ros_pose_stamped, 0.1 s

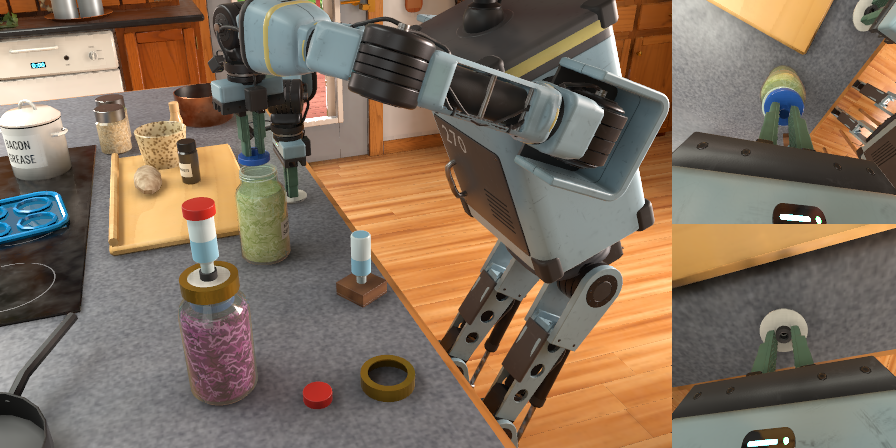R 408 -228 24, 0 -1 -100, 1 -100 1, 21. L 513 -20 208, 1 0 -100, -98 -22 0, 14. Base. Camera 668 1029 592, -24 -86 -46, -96 29 -3
right_pose: {position: {x: 0.4075, y: -0.2275, z: 0.0244}, orientation: {x: 1.000, y: 0.004, z: 0.000, w: 0.006}}
right_gripper: {position: 0.0208}
left_pose: {position: {x: 0.5133, y: -0.0199, z: 0.2081}, orientation: {x: -0.781, y: 0.624, z: -0.003, w: 0.000}}
left_gripper: {position: 0.0143}
base: {forward: 0.0000, left: 0.0000, turn_left: 0.000}

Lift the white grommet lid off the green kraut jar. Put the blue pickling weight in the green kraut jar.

right_pose: {position: {x: 0.4074, y: -0.2276, z: 0.0246}, orientation: {x: 1.000, y: 0.004, z: 0.001, w: 0.006}}
right_gripper: {position: 0.0000}
left_pose: {position: {x: 0.5106, y: -0.0085, z: 0.2061}, orientation: {x: -0.781, y: 0.624, z: -0.002, w: 0.000}}
left_gripper: {position: 0.0000}
base: {forward: 0.0001, left: -0.0001, turn_left: 0.000}
